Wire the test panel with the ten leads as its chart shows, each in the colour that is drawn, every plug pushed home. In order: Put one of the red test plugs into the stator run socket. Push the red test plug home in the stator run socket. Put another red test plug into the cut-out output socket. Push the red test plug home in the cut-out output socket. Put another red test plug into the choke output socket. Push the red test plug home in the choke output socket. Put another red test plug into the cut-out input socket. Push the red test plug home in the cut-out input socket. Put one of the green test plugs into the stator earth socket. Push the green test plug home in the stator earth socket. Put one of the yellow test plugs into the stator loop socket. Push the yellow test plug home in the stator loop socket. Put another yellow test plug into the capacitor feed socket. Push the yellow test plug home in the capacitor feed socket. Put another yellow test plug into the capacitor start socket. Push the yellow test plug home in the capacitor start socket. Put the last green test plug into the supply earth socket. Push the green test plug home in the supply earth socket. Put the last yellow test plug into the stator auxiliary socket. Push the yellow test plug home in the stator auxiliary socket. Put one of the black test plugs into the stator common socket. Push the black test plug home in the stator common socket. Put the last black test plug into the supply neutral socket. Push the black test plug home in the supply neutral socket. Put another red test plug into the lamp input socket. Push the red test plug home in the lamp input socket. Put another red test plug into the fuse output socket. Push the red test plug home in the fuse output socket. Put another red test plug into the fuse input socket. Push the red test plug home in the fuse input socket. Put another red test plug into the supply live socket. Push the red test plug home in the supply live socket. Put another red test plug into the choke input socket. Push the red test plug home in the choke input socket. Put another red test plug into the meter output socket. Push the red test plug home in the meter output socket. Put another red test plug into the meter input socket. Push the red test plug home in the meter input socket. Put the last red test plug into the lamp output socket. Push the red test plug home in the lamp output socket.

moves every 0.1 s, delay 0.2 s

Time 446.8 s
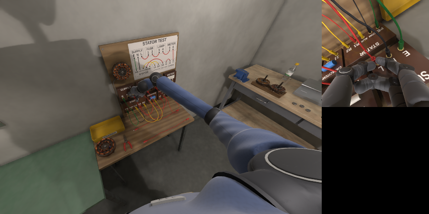C546 R444661442457572555411454491000t500489673i515509674m485475620e579637361 E480545

Rt500488499i500508505
Rt500493498i500497501
Rt500499497i500492499
Rt500503498i500493499
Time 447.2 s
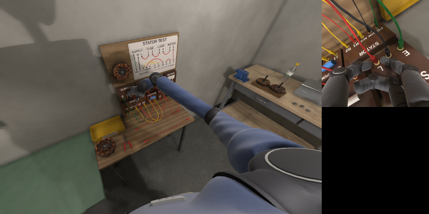C546 R444661442457572555412454491003t500474672i515523679m485475620e580638360 E480545

hold
hold
hold
hold
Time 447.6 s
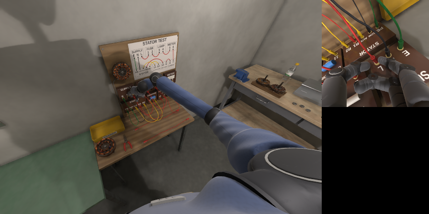C546 R443661442457572555412454491000t500476669i515515678m485475620e579638360 E480545

hold
hold
R499498498
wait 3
R501498495501500500500
R503498491
R504501488501501501500
R503503488501502501500
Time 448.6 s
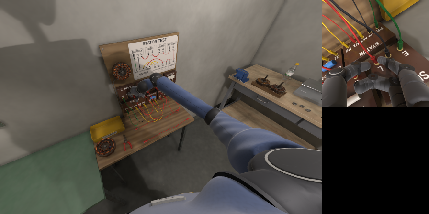C546 R444661441457571555412454491000t500476669i515515678m485475620e580638360 E480545

R502506491501501501500
R500507495
hold
hold
